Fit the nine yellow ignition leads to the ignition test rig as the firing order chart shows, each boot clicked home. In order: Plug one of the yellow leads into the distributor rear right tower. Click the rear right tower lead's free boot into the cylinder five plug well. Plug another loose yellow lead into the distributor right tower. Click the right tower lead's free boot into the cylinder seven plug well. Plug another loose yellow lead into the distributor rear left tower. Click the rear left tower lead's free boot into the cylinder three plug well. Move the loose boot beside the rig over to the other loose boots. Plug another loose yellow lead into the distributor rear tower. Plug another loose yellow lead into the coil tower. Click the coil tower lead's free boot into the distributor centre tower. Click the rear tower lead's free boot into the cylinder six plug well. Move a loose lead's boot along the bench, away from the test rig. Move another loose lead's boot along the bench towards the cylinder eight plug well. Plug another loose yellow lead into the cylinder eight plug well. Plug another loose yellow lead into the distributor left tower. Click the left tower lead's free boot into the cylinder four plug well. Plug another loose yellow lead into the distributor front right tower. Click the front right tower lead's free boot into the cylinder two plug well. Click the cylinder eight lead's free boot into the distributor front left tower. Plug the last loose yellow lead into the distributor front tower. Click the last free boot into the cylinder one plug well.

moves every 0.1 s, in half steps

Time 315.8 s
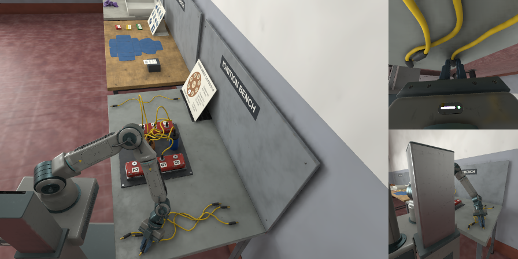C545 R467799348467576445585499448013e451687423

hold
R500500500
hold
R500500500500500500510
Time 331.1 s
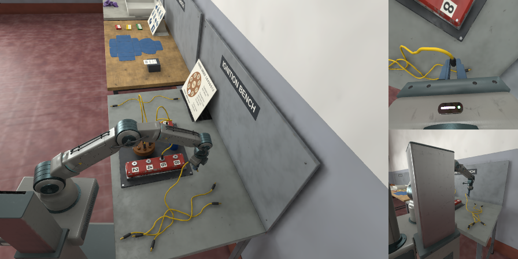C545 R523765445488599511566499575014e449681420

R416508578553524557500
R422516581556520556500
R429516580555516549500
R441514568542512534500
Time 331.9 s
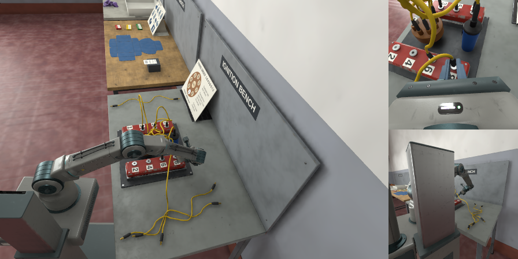C545 R498770473453565560579500562014e454687413

hold
hold
hold
hold
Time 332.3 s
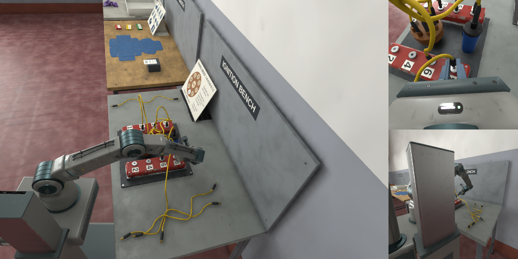C545 R497770474453565560579500562014e454687413

hold
hold
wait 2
R498514499e505508494
R498528499
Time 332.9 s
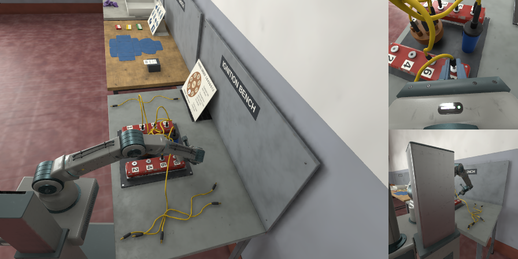C545 R497771474453565560579500562014e454688413

R500530500
R500524500
R500512500
R498506499
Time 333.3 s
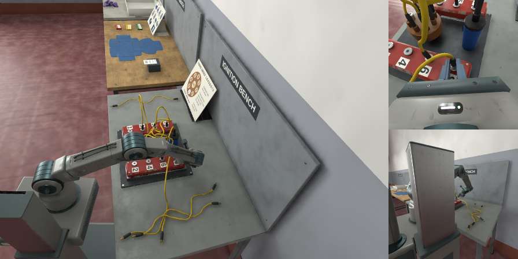C545 R497776474453565560579500562014e455691413

hold
hold
R498516499496500498500
R497526501
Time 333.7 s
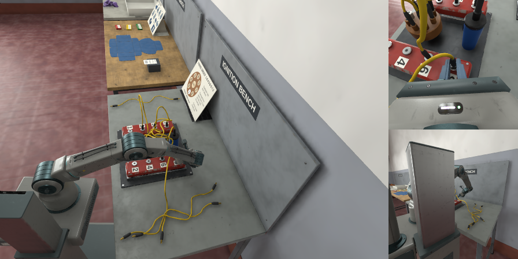C545 R497777474454565560579499562014e455691413

R497528501496500498500
R497530501495500498500
R498526499496498500500
R498526499497500501500
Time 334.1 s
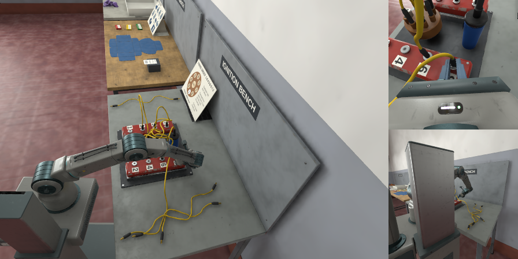C545 R497778474453565560578499562014e456692413

R498526499497500501500
hold
hold
R498512499
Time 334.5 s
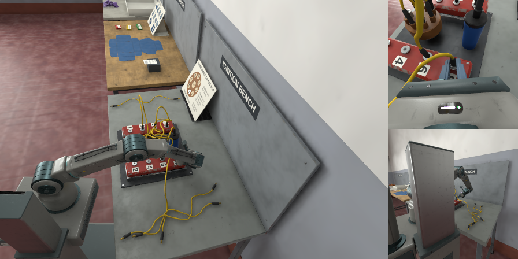C545 R497778474453564561578499562014e456693413

R498500499
R498498499
hold
hold
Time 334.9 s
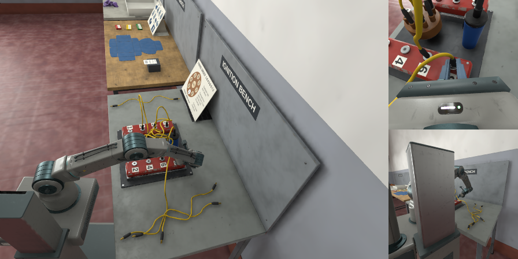C545 R497778474453566559579500562014e456692413

R498498499500500500510
hold
hold
hold
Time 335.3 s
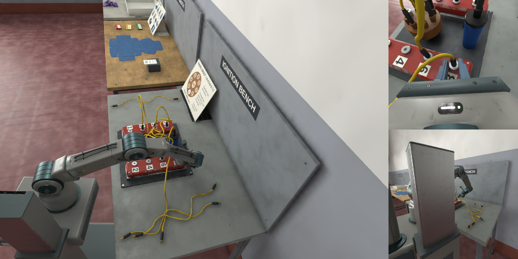C545 R497778474454566560579500562024e456691413

R506488492
R516466479
R527452464498498499500
R536452455494492495500
